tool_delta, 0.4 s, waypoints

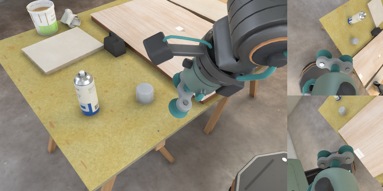R 414 269 802, -56 73 -40, -24 31 92, 40. L 55 280 288, -32 87 37, 18 -33 93, 40. Camera 671, -1 70 72, 100 1 0

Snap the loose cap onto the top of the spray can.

R500501500 L526516564514500523500
